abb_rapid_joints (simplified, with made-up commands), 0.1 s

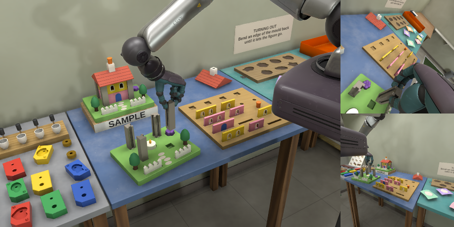R joints 1 73 55 86 104 -95 -11, 487 170 168, 0 0 -100, -5 -100 0, 18, tips 15 29 124, 24 63 125, 6 62 125, -10 41 57, -22 42 52. Torso joints 861. Base. Camera -181 748 671, 64 -56 -52, -67 -74 -4
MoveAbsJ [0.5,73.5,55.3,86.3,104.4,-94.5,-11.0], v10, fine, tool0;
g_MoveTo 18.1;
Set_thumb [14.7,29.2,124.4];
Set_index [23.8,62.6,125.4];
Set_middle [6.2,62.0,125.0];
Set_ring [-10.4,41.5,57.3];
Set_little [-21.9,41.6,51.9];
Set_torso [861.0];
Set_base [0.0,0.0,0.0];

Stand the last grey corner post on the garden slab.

MoveAbsJ [-2.6,78.7,53.0,82.2,103.8,-92.8,-7.8], v300, fine, tool0;
g_MoveTo 3.3;
Set_thumb [15.1,35.8,123.0];
Set_index [22.7,58.7,124.3];
Set_middle [6.1,59.2,124.0];
Set_ring [-10.6,41.7,57.2];
Set_little [-21.3,40.8,52.6];
Set_base [0.0,-0.1,0.0];
